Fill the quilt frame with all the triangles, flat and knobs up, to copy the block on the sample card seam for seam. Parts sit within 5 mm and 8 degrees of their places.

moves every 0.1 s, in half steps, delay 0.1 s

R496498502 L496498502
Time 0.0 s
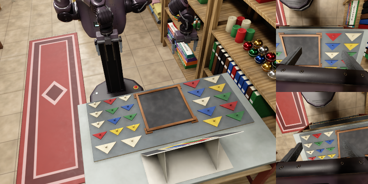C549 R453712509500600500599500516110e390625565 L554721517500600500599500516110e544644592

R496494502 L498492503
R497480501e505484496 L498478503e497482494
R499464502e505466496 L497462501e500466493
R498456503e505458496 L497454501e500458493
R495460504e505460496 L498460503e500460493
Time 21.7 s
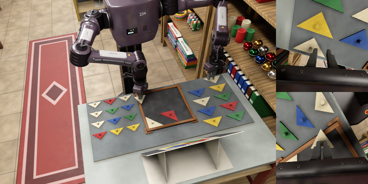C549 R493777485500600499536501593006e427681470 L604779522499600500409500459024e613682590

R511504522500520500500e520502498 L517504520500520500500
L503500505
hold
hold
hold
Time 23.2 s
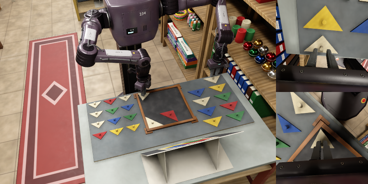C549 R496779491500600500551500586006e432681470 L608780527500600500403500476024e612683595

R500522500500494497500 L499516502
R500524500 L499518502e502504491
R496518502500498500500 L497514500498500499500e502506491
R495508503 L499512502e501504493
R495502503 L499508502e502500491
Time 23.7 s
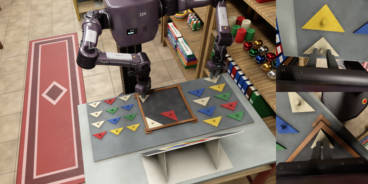C549 R496784491500600500549500587006e432684469 L609785527500600500403500476024e612684594

R496502502 L499506502e502500491
R496504502500500500518 L497502500501500498483
hold
L497498503500500500500
L497498503
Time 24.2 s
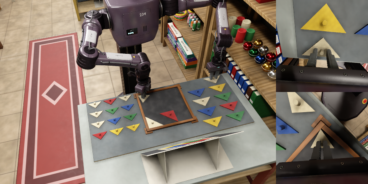C549 R496785491501600500549499587006e432685469 L609786527500600500403500476020e612684593

hold
hold
R499496502 L499494502
R499478502 L499476502500500500497
R494460501e496474502 L494460501500496500497
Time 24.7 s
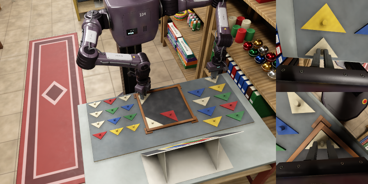C549 R496784491500600500549499587024e432685469 L609785527500600500403500476009e612684593

R477464494500506500500e480474502 L478464495498480499500
R456480484500514500500 L457476486500462500500
R434488476500522500500 L438482477500440500500e508494465
R416490470500528500500 L422486472500424500500e507498454
R409492466500530500500 L415488471500414500500e507494441
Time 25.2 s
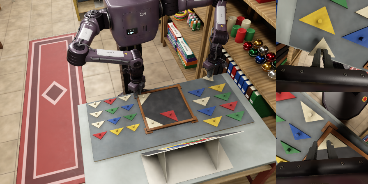C549 R485777487500600500559500580024e421680470 L599778523500600500418500443007e613683592

R404494465500530500500 L411488470500408500500e505490429
R403496467500532500500 L409492469500406500500
R402500465500532500500 L409494469500406500500
R403502464500532500500 L410496467500406500500
R404504465500532500500e423502556 L410498467499406502500
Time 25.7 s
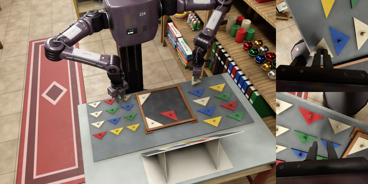C549 R459776477501600500581499559024e393679480 L574776514501600500490500400006e613681573

R404506465500532503500e431500555 L412500469499406502500
R406506466499532502500e440506557 L413502470500408500500
R410510467500530500500 L418506471500414500500e464506408
R418512471500526500500 L424508473499420502500
R437512479499520502500 L441510480499436502500e465498435
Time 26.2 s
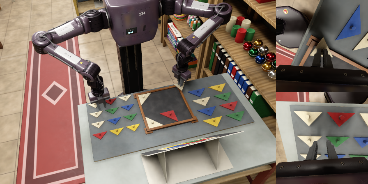C549 R433779467501600500594499533024e374681497 L550777505500600500568500427006e607682548

R459510487499514502500 L461510488500456500500
R479504493500508500500 L483504496500478500500
L497502500499494502507
hold
hold
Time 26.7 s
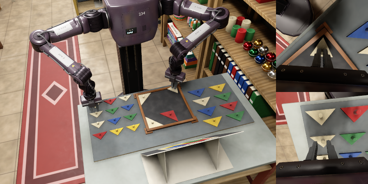C549 R425781464501600500597499524024e369682503 L543779502500600500586500448006e601683538

L500498503
hold
hold
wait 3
R503498503 L503500503
R506498502 L505500504
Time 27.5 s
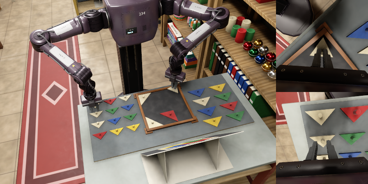C549 R425781464501600500597499524024e369682502 L543779503500600500585500448006e601683539

hold
hold
hold
R500506503 L502512501500498500500
R500514503499500502500 L502524501
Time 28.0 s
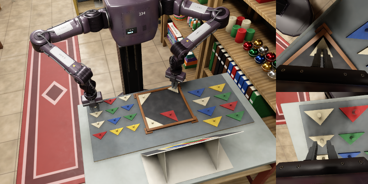C549 R426781464501600500597499524024e370682502 L544779503500600500586500448006e601683539

R500518503 L500524500500498500500
R502516501 L502516501
R500512503 L502510504
R500508503 L502504507
R500506503 L502502507
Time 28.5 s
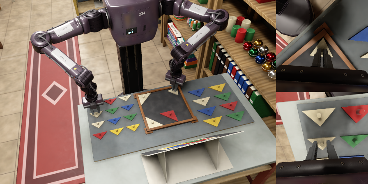C549 R426786464500600500597500524024e371683500 L544784503500600500586500449006e601686538

R500504503500500500483 L502502504500500500518
hold
hold
hold
hold
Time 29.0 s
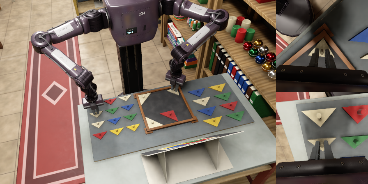C549 R426787464500600500597500524011e371683500 L544785503500600500586500449023e601686539

hold
R502494501500500500497 L500496503
R502476501 L500478503
R504460501500498500500 L504462501500504500500
R527464499500478500500 L520466498500518500500
R555478493500454500500 L538478495500534500500
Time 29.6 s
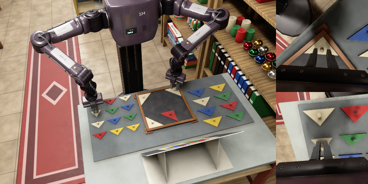C549 R426782464500600500597500525008e370682501 L544781503500600500586500448024e602684539

R587484486499430502500e561482429 L560488493500552500500e518478535
R608486483499412502500e584476417 L577492488500566500500
R619486482502400501500 L584492486500574500500
R623490483500394500500 L587492489500580500500
R623492483500394500500e618484436 L587494489500582500500
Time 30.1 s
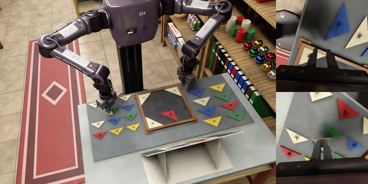C549 R450778459500600500558500581007e388678484 L561777500500600500549500413024e607678549

R625492481500394500500e624482447 L585496488500582500500
R624492478500392500500e624486460 L587498486498582499500
R623496480500392497500e628486474 L587500486498582499500
R623498483500394497500e631486486 L585502488500580500500
R623498480498394499500e632490497 L585502488500580500500
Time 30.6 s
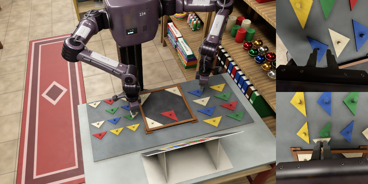C549 R485776454500600501460499592006e421673471 L585777496500600500474500404024e610676559

R623502480500392500500e639494511 L585504488498582499500
R620504480500394500500 L584506486498582499500e498506490
R615504481498400499500 L578506487500576500500
R602506483498410499500e613532539 L570508491501568498500
R577508488498430499500e587546536 L553508492500554497500e496514483
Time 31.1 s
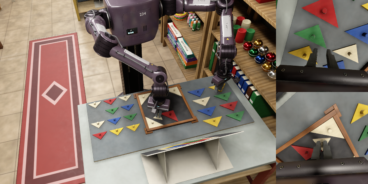C549 R519777448499600501401499516006e458672475 L609779492499600500415500448024e610676559

R550508492500450497500e561542533 L535508495498538499500
R524504496500474497500e534528518 L517504498498520499500
R504500501498492499500
R496500502
hold
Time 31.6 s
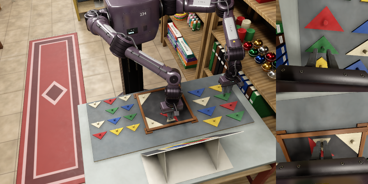C549 R532779446500600500403500476006e471679481 L618781490500600500403500476024e610677557

hold
hold
hold
R493498502
R490498502 L493496502
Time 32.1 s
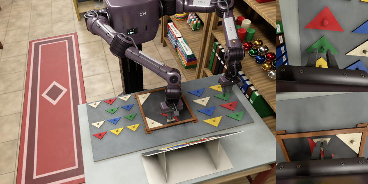C549 R532779446500600500403500476006e472679481 L618781490500600500403500476024e610677557

hold
hold
hold
R497510503 L499508502
R496522502e510536503 L497516500
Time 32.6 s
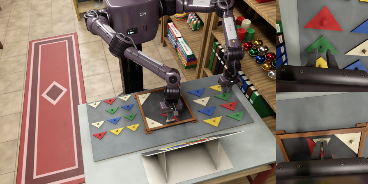C549 R532779445500600500403500476006e471679481 L618780490500600500403500476024e610677557

R496524502 L497518500502500501500
R497516500 L497516500
R502508501 L496512502
R502504504 L497508503
R500500503 L497504503
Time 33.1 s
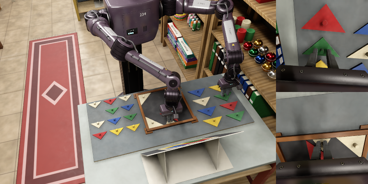C549 R532784445500600500403500476006e472684481 L618785490500600501403500476024e609680555

R497500500500500500518 L499502502498500499483
hold
hold
hold
hold
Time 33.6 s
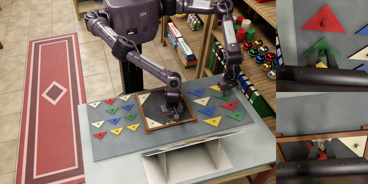C549 R533785445500600500403500476024e473685482 L618786490500600500403500476017e609680555

hold
R495496503 L496494502
R495478503 L496476502500500500497
R492460504 L493458502500502500497
R467464512 L471460504500508500500
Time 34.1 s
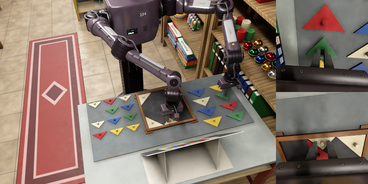C549 R533782445500600500403500476024e473684482 L618783490500600500403500476008e610679556

R437478520 L441474506500516500500
R405486528 L411482504500524500500
R384488534 L391484506501530498500
R370490538 L378484506501534498500e490488474
R366494540 L374488508500536500500e487486466
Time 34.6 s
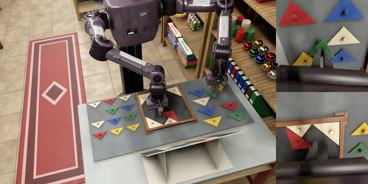C549 R510777451500600500403500476024e449675472 L597777491500600500400501497007e610676558

R363498543 L373494509500536503500
R365502541e380484510 L373496509502536501500
R365506541 L373500509500536500500
R366508540 L373502509500534500500
R374510539e382520540 L379504509500532500500
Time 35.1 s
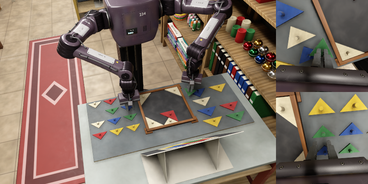C549 R473777462500600500403500476024e413670473 L562776493501600500405500531006e605674546

R387512536e384542549 L391508506499530502500
R410514527e409538547 L417510506500524503500
R438512519 L442510504502518501500
R470506511 L472506503
L495502503499502502500
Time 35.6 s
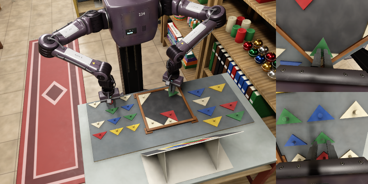C549 R448780469500600500403500476024e386677485 L538779494500600501414500552006e594676530

hold
hold
hold
hold
hold
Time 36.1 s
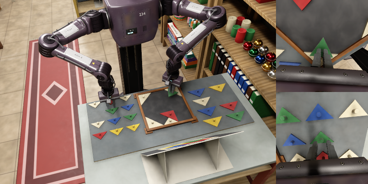C549 R448781469500600500403500476024e385677486 L538779494500600500414500552006e594676530

R503500500 L503500500
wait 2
R500498503
hold
R500502503 L500506503
R500510503 L500518503
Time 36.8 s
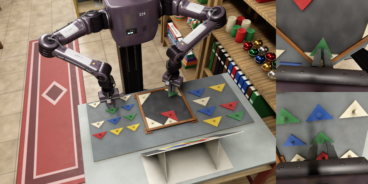C549 R449781469500600500403500476024e385677486 L538779494500600500414500552006e594676530

R502516504 L500524503
R503518503 L502520501
R500514503e503516497 L502512501
R500510503e497520500 L501506506
R500508503
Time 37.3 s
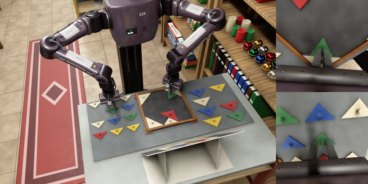C549 R449785469500600500403500476024e386679485 L539784494500600500414500552006e593679529

R500504503 L499502504
R502502501500500500483 L500504503500500500518
hold
hold
hold
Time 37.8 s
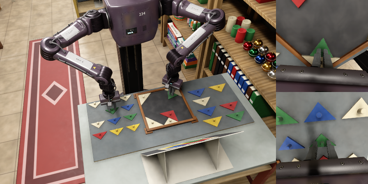C549 R449786469500600500403500476024e386681485 L538785495500600500414500552006e593679529

hold
hold
hold
R500498503500500500497
R500486503 L500486503
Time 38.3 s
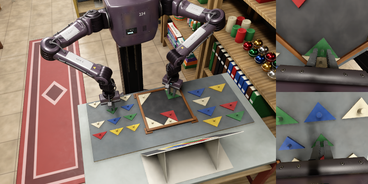C549 R449786469500600500403500476009e386681485 L539785495500600500414500552024e593679529

R499466502 L500466503
R513460506498508499500 L515460504500496500500e511474515
R541470516498522499500 L539472509500488500500e524478530
R572480526500540500500 L568484515500480500500
R597484533502554501500 L594488518500472500500
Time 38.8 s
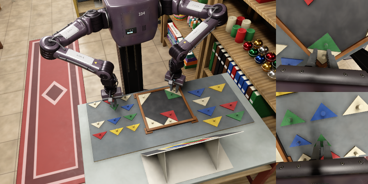C549 R455779471501600500401501488007e387679484 L544778496500600500411500546024e596675533

R614486537502564501500 L610490524500468500500
R622488541500570500500e620506452 L616494526500466500500
R624490545500572500500e636496462 L619496526500464500500
R624492545500572500500e638498474 L617498524500464500500
R623496542500574500500e635494487 L617502524500464497500
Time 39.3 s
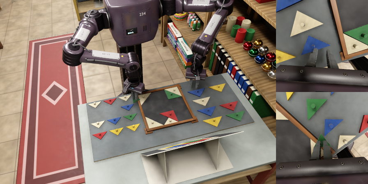C549 R487776482500600500413500549006e416680471 L575776501499600500401499516024e609675556

R623502542498574499500e638498503 L617504524500464497500
R617504540498572499500e626510514 L613506523500466500500e509506552
R610506539501566498500e611508522 L606510523500468500500
R593508532500556497500e598498529 L587512517500472497500e503506521
R566510524498540499500e575498526 L564512514501480498500e500500503
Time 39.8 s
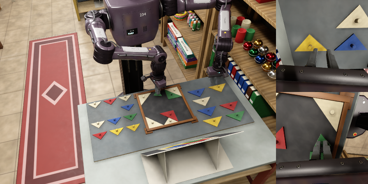C549 R520778493500600500461500592006e452680472 L606779508499600500401499483024e613679574

R538506513500524497500e544496519 L536506507501488498500
R511506506501510498500 L512504505
hold
R497496500 L497496500498500499500
hold
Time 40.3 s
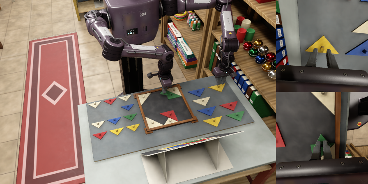C549 R527779495500600500476500597006e462679476 L614780509500600500403500476024e613679576

hold
R500512503 L496508502
R497524503 L496516502
R496524502499502502500 L497518500
R496516502 L497514500
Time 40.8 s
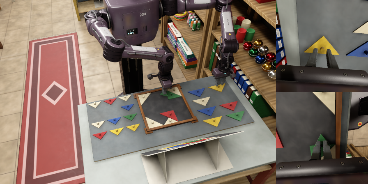C549 R527782495500600500476500597006e463681476 L614783509500600500403500476024e613680575

R499508502498500499500 L497512503
R502504501 L497508503
R499502502 L497504500
R499502502500500500518 L497502500500500500483
L497500500
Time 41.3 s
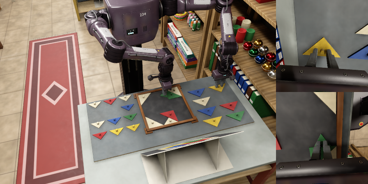C549 R528785495500600500476500597006e464683477 L614786509500600500403500476024e613681574

hold
hold
hold
hold
R496496502 L499494502
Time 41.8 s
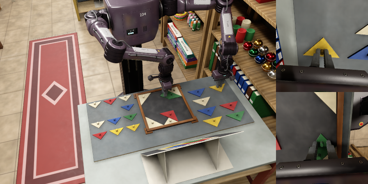C549 R528785495500600500476500597024e464683477 L613786509500600500403500476010e613681574

R496478502 L499476502500500500497
R494460501500498500500 L492460501500500500497
R471464497500488500500 L468464497498494499500
R443480494500476500500 L442476491500488500500
R412488490500466500500e433472478 L412482481500482500500
